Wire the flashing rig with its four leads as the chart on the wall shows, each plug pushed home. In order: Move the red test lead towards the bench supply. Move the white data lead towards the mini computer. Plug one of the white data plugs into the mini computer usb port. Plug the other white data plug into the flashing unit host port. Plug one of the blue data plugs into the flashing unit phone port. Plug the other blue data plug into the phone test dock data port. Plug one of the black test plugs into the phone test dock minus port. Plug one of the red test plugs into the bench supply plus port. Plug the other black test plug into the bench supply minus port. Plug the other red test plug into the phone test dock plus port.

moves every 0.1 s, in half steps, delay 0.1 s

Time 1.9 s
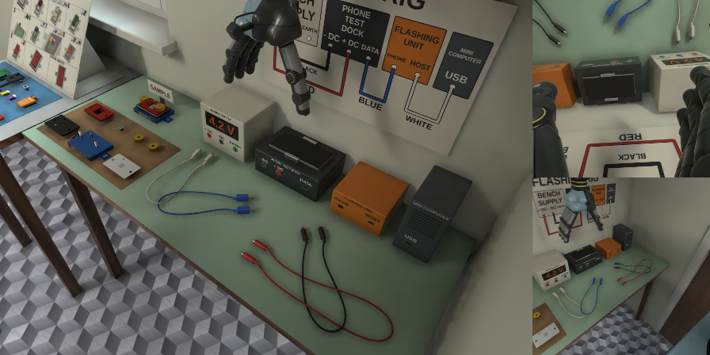C544 R506601423500600500430500571152t500408676i530590678m500590678r470590678e449465347

hold
Ri500503499r500503499
Ri500513494r500513494
Ri500521490r500521490
Ri500528482r500528482
Ri500521485r500521485
Ri500512490r500512490
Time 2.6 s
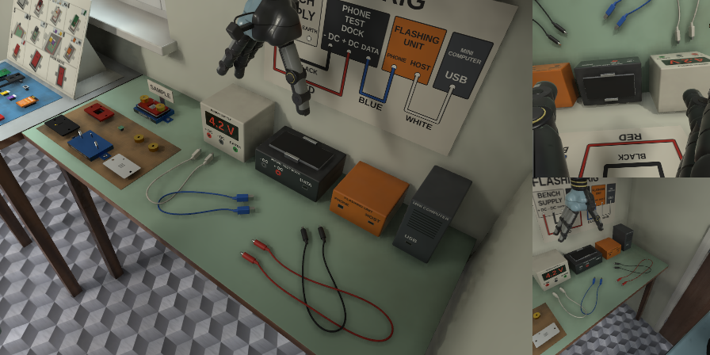C544 R506601423500600500430500571152t500407676i530614666m500590678r470614666e449465347

hold
Ri500508494r500508494
Ri500507494r500507494
R503504492500502500500t500504500m500497500
R508508479500506500500t500507500m500493500
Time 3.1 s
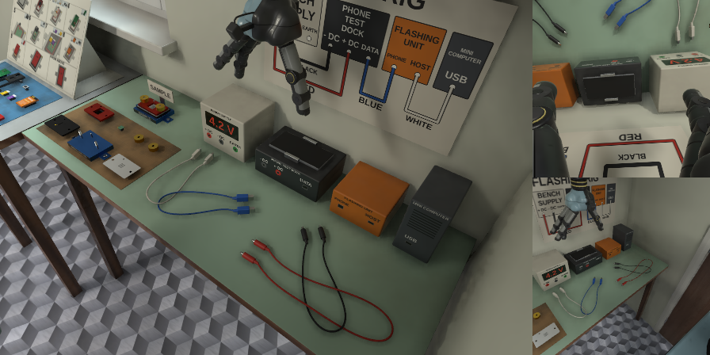C544 R506601423500600500430500571152t500407676i530623659m500590678r470623659e449465347

R514516461502512499500t500510500m500490500
R518522446503516501500t500511500m500489500
R521526437503518501500t500510499m500489499
R524526435503520501500t500508499m500489499
R522526434502520499500t500507499m500490499
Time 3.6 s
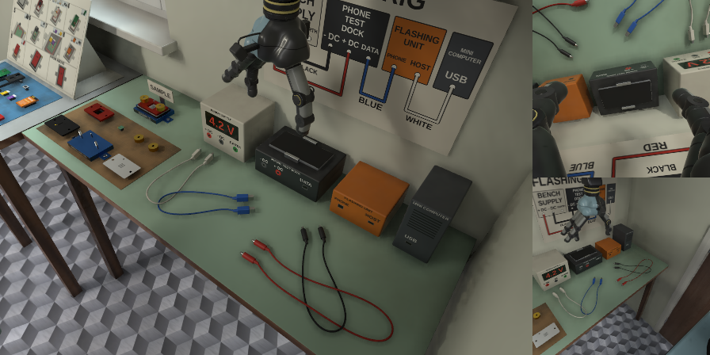C544 R510606411500600501439499579129t500422676i530625657m500574678r470625657e450464343

R522526434502520499500t500506500m500490500
R522528434502520499500t500507500m500489500
R522526436503520501500t500507500m500488500
R522526436503520501500t500508500m500488500
R523526433502518499500t500509500m500488500
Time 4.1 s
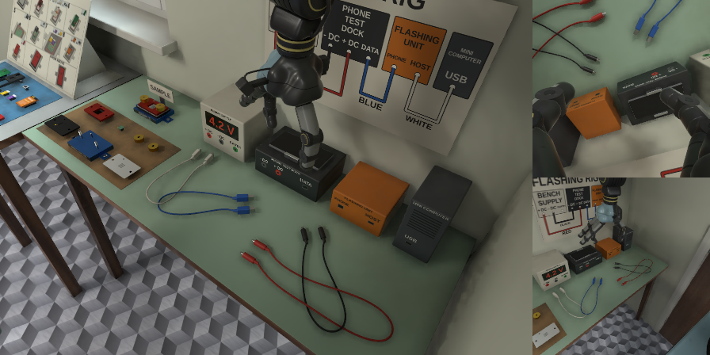C544 R515613396500600503453497588107t500430676i530625657m500560678r470625657e453464337

R523526433502518499500t500509500m500488498
R522526436502520499500t500509500m500488492
R522526436502520499500t500509500m500488488
R522528436502520499500t500509500m500489485
R522528434502520499500t500510500m500490489
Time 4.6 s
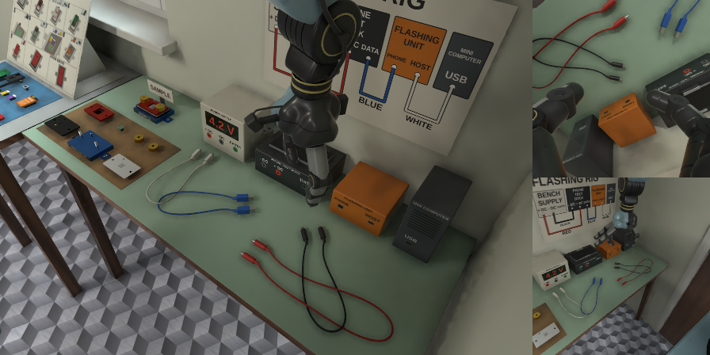C544 R522620378501600505471495595073t500442676i530625657m500539669r470625657e456464332

R522526434502520499500t500509497m500490494
R522526436502518499500t500511492m500490498
R522526436502518499500t500511487m500490499
R522528436502520499500t500511484m500490500
R522526434502520499500t500510488m500495500
